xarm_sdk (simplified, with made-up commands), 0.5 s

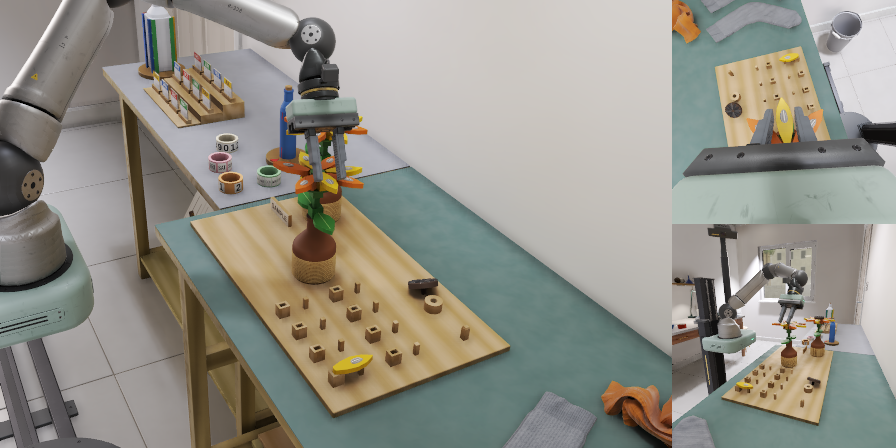R 511 -206 245, -14 -58 -80, -98 18 4, 29. Base. Camera -49 -1157 816, 44 73 -52, 87 -49 5
arm.set_servo_cartesian([510.9, -206.5, 244.6, 177.2, -36.3, -98.7])
arm.set_gripper_position(227)
base.move(0.0, 0.0, 0.0)

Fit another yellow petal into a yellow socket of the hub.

arm.set_servo_cartesian([512.1, -196.4, 250.2, 177.2, -15.9, -97.9])
arm.set_gripper_position(2)
